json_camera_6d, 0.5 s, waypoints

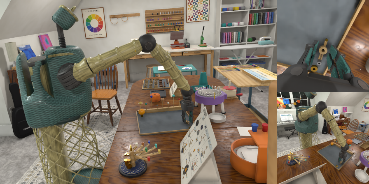R 371 211 1692, 8 95 32, 99 -12 10, 38. Base. Camera 1560, -8 -94 -32
{"arm": {"position": [0.371, 0.211, 1.692], "rotation": [-0.132, -0.304, 0.943, 0.988, -0.116, 0.101], "gripper": 0.038}, "base": [0.000, 0.000, 0.000]}

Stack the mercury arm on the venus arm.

{"arm": {"position": [0.371, 0.215, 1.694], "rotation": [-0.124, -0.306, 0.944, 0.989, -0.114, 0.093], "gripper": 0.000}, "base": [0.000, 0.000, 0.000]}
